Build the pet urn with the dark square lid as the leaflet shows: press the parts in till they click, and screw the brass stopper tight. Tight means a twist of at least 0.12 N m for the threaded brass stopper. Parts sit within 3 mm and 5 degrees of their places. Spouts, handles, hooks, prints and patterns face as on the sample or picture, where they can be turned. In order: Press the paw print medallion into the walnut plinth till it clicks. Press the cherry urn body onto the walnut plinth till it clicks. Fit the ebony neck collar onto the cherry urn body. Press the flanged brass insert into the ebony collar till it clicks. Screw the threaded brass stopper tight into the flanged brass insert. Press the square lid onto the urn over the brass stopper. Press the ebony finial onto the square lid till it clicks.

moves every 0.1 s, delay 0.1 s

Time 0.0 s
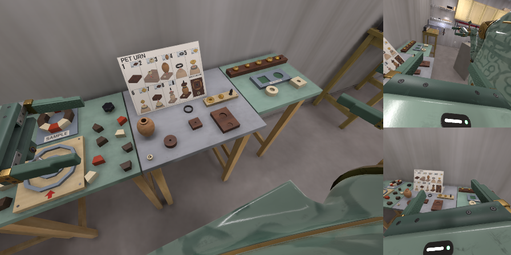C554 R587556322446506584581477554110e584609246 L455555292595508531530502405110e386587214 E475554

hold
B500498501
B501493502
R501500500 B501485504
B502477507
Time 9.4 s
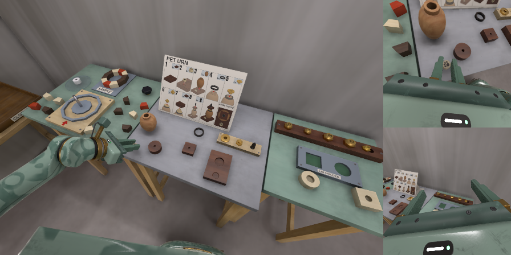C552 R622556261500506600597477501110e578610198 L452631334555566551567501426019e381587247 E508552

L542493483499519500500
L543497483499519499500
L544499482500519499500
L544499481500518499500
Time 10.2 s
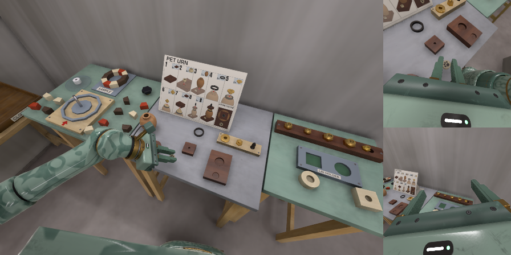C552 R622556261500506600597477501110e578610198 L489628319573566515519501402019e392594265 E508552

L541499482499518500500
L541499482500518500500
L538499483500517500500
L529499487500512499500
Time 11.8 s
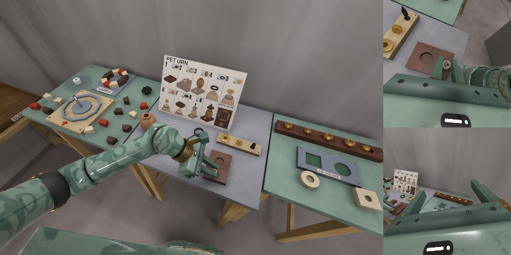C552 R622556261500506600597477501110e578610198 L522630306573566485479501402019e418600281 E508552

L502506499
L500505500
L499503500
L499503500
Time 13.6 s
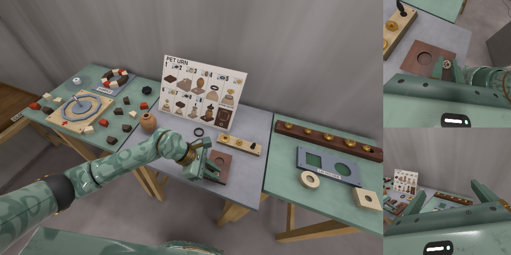C552 R622556261500506600597477501110e578610198 L524635306574566485479501402021e419601280 E508552

hold
L499499500
L494495501
L488489504500499500540
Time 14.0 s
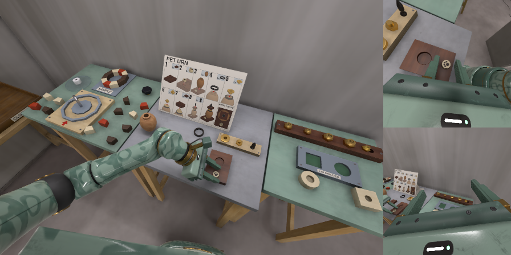C552 R622556261500506600597477501110e578610198 L524635306573566485479501402037e419601280 E508552

L479479509500498500540
L472472515500497500540
L468469520500495499525
L466469523499494499500e475486500
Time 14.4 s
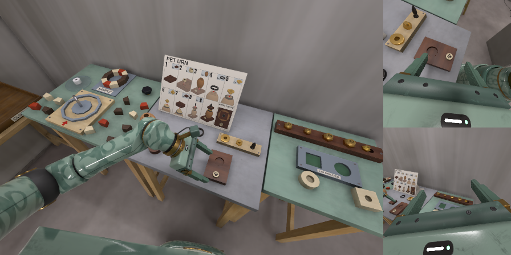C552 R622556261500506600597477501110e578610198 L514625311574566488483501401101e412597282 E508552

L463473525499494499500
L460480526500494499500
L458488528500494499500
L457494529500494499500
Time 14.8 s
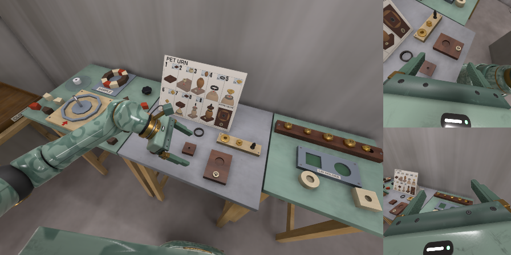C552 R622556261500506600597477501110e578610198 L497615322576565495492501400102e400591281 E508552

L457498530500494499500
L457500530500494500500
L456500529500495500500
L456500529500495499500
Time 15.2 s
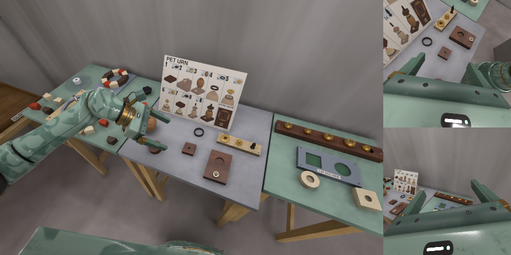C552 R622556261500506600597477501110e578610198 L479614335576565501501500400102e391585279 E508552

L456500530500494499500
L456500530500493500500
L457500529500494500500e496494501
L459501528500494500500
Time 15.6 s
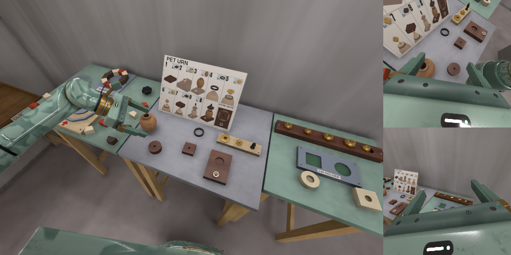C552 R622556261500506600597477501110e578610198 L460614348576564508510500400102e386579278 E508552

L468506525500495500500
L479511521501496500500
L494515513
L504514505500499500500
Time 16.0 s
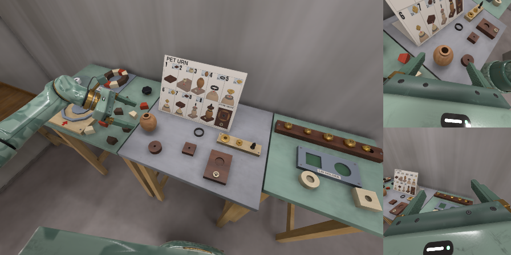C552 R622556261500506600597477501110e578610198 L448617358576563513516500401102e387578280 E508552

L506509501
hold
hold
hold
L504505500
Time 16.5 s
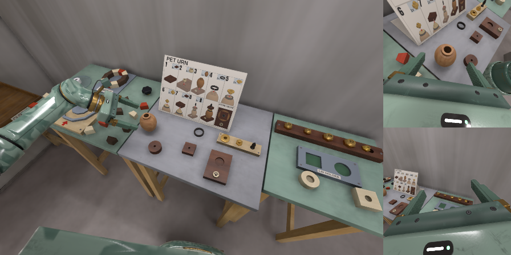C552 R622556261500506600597477501110e578610198 L449621358576563513516500401102e389580281 E508552

L509510502
L515516503500499500500
L518519504
L517519504501499501500
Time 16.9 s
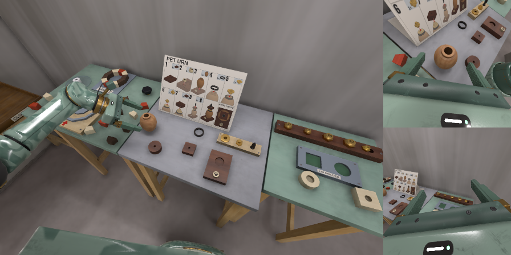C552 R622556261500506600597477501110e578610198 L453625359576563513517500401102e392582282 E508552

L513515503
L509510502
L507507502
L504504501
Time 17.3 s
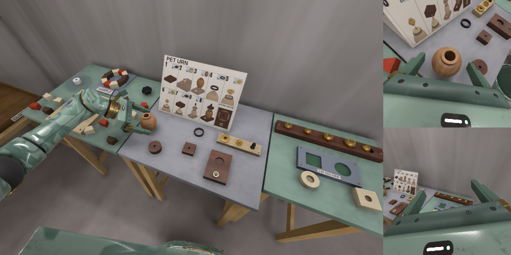C552 R622556261500506600597477501110e578610198 L459631361576564514518501402102e397586284 E508552

L503503500
L501501500
hold
hold
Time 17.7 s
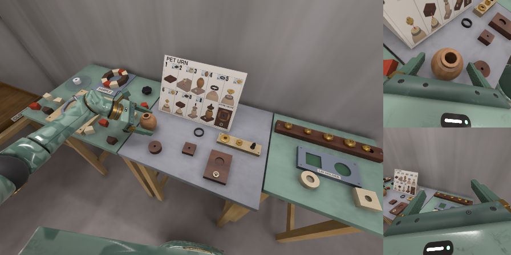C552 R622556261500506600597477501110e578610198 L460633361576564514518501402102e398586284 E508552

L500500500500500500460
L500500500500500500460
L500499500500500500460
L500499499500500500490
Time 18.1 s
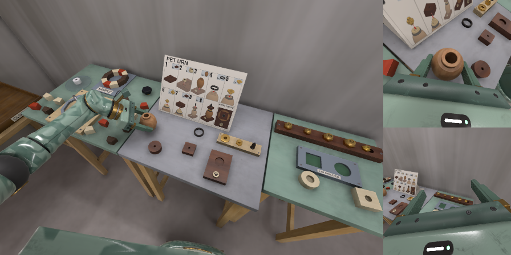C552 R622556261500506600597477501110e578610198 L460633361576564514518501402067e398586284 E508552

L500498499500500500490
L501492499500500500490
L504486497
L513482489
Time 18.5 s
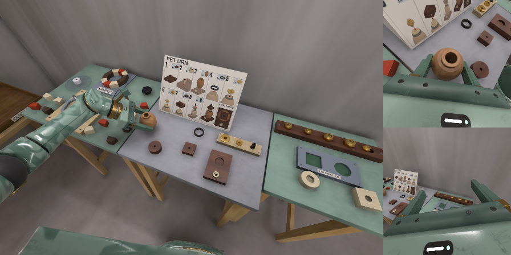C552 R622556261500506600597477501110e578610198 L460631361575564514518501402067e398586284 E508552

L523481481
L532483473
L539487468e500509488
L541492466e504513489
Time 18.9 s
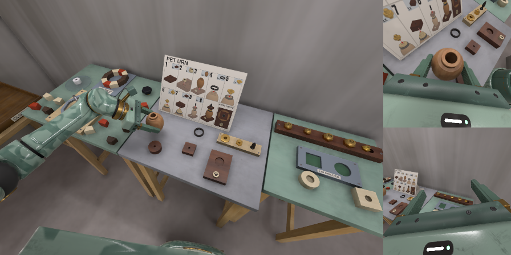C552 R622556261500506600597477501110e578610198 L471624352575564515518501402067e395586281 E508552

L542496467
L542499466
L542499466
L542499465
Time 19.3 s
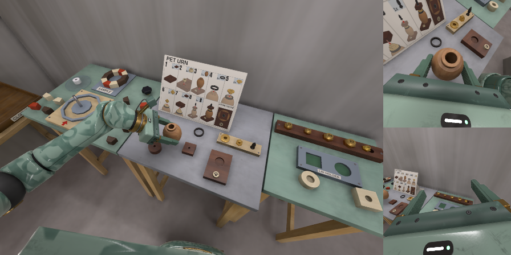C552 R622556261500506600597477501110e578610198 L489622337576564515518501402067e397591277 E508552

L541499466
L540499467
L538499469e523516494
L529499476
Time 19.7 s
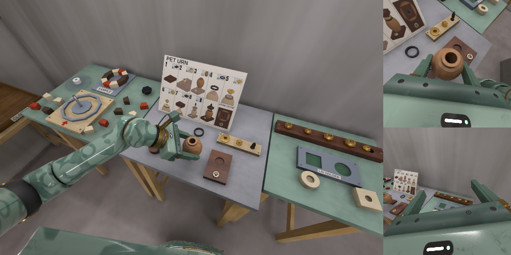C552 R622556261500506600597477501110e578610198 L507622323576563515518501402067e404597275 E508552

L519500484
L509500492
L502499497
hold
